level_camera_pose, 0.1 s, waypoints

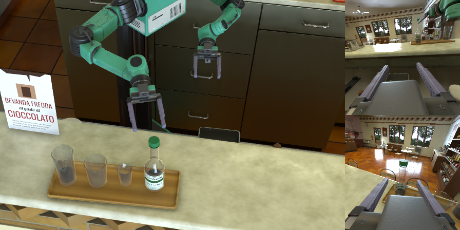R -54 1133 1049, 19 24 -95, -98 0 -20, 80. L 159 1276 1459, -4 14 -99, -100 0 4, 80. Camera 1328, 1 72 70, 100 -2 0
R487783512519524405402500480080 L540819615496514401400500504080

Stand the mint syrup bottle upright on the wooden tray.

done
